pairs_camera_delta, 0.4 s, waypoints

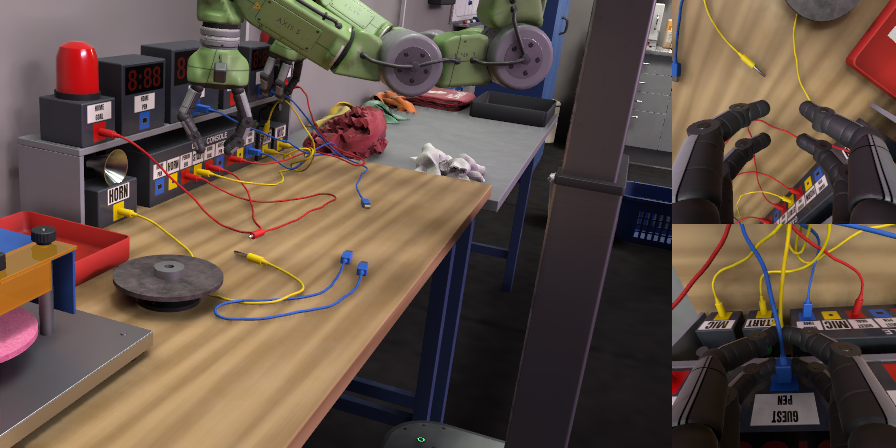R -139 -299 1750, -31 87 39, -38 27 -89, 0, tips 18 -9 145, 18 4 144, -18 12 145, -18 -13 146. L -190 -127 1189, -10 94 32, -98 -4 -17, 27, tips 19 22 147, 18 -21 146, -18 -21 146, -18 21 146. Base. Camera 461, 9 -94 -32

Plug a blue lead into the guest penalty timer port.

R: position x=+2 y=+1 z=-1 rotation rx=+0.1 ry=-0.2 rz=-0.1 thumb thumb_x=+0 thumb_y=+3 thumb_z=-1 index index_x=+0 index_y=-3 index_z=-2 middle middle_x=+0 middle_y=-9 middle_z=-3 ring ring_x=+0 ring_y=+10 ring_z=-4 | L: position x=-3 y=+1 z=+1 rotation rx=+0.0 ry=+0.1 rz=-0.2 grip=+1 thumb thumb_x=+0 thumb_y=+0 thumb_z=+0 index index_x=+0 index_y=-1 index_z=+0 middle middle_x=+0 middle_y=+0 middle_z=+0 ring ring_x=+0 ring_y=+0 ring_z=+0 | base forward=+1 left=+0 turn_left=+0.0
